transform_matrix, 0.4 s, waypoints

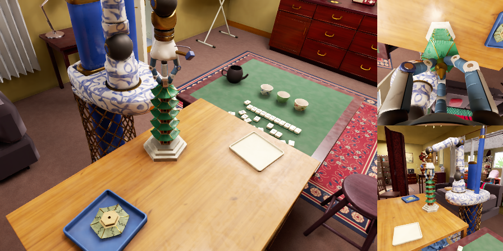R 380 -45 317, 0 0 -100, -25 -97 0, 18, tips 0 -16 146, 18 6 147, -11 11 145. Base. Camera 930 -557 757, -49 59 -64, 73 68 5
matrix: 0.968 -0.249 0.004 0.380 -0.249 -0.968 0.002 -0.045 0.004 -0.003 -1.000 0.317; gripper: 0.018; thumb: 0.000 -0.016 0.146; index: 0.018 0.006 0.147; middle: -0.011 0.011 0.145
base: 0.000 0.000 0.000

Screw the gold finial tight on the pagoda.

matrix: 0.933 -0.359 0.000 0.381 -0.359 -0.933 0.006 -0.045 -0.002 -0.005 -1.000 0.315; gripper: 0.003; thumb: 0.000 0.001 0.137; index: -0.012 0.000 0.130; middle: 0.004 -0.007 0.132
